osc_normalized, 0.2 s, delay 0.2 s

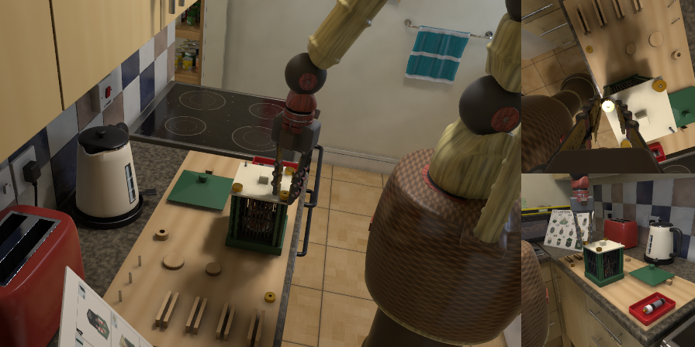R 390 185 1111, 1 0 -100, 100 -6 1, 30. Camera 115 1074 1738, 30 -79 -54, -90 -42 11

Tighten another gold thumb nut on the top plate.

[0.003, 0.001, -0.003, -0.005, -0.007, 0.665, 0.55]
